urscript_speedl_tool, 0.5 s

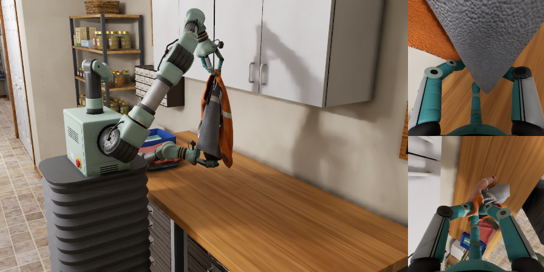R 52 195 1670, 39 91 15, -87 42 -25, 6, tips 0 -12 146, 3 7 144, -13 4 144. L 63 623 1749, 97 12 -22, -22 0 -98, 49, tips 0 33 147, 28 -16 147, -28 -16 147. Base. Camera 765, 0 28 96, 100 -1 0

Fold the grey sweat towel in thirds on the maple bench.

speedl(in_tool([-0.004, 0.021, -0.010, 0.02, 0.10, 0.23]), a=5) # right
rq_move(238) # right
set_thumb([0.000, 0.000, 0.000]) # right
set_index([0.000, 0.000, 0.000]) # right
set_middle([0.000, 0.000, 0.000]) # right
speedl(in_tool([0.000, 0.002, 0.001, 0.05, 0.06, -0.01]), a=5) # left
rq_move(167) # left
set_thumb([0.000, 0.000, 0.000]) # left
set_index([0.000, 0.000, 0.000]) # left
set_middle([0.000, 0.000, 0.000]) # left
set_base([0.000, 0.000, 0.000])
